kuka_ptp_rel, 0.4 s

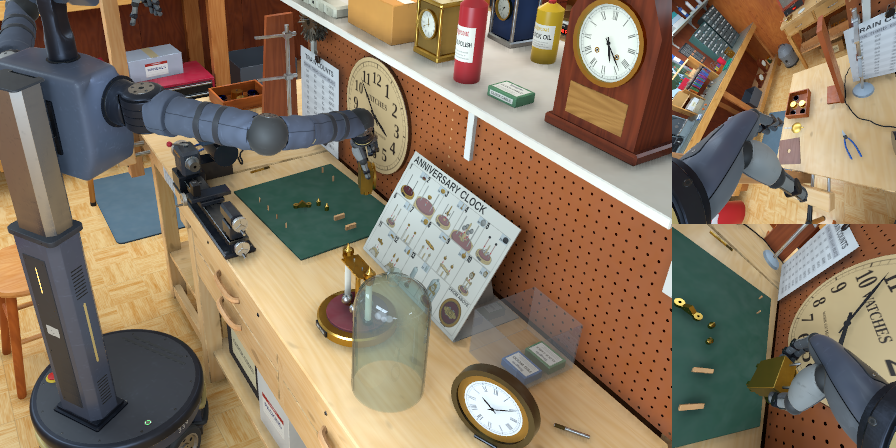R joints 95 89 -108 76 120 -45 -67, 492 -610 153, 15 -21 -97, 81 58 0, 50, tips 15 14 124, 23 79 126, 6 79 125, -10 43 56, -22 42 50. L joints 109 43 -71 102 78 -98 56, 540 176 456, 0 0 -100, -100 0 0, 96, tips 15 12 123, 21 -106 124, 4 -106 125, -13 -107 122, -28 -104 102. Torso joints 718. Base. Camera -1114 -1381 1111, 74 40 -54, 48 -88 0

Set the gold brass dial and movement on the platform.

R: PTP_REL {A1 0.93, A2 4.76, A3 2.28, A4 5.65, A5 -9.21, A6 0.46, A7 12.04}
R: GRIP(35.1)
L: PTP_REL {A1 0.05, A2 0.09, A3 0.05, A4 0.12, A5 0.06, A6 -0.05, A7 0.04}
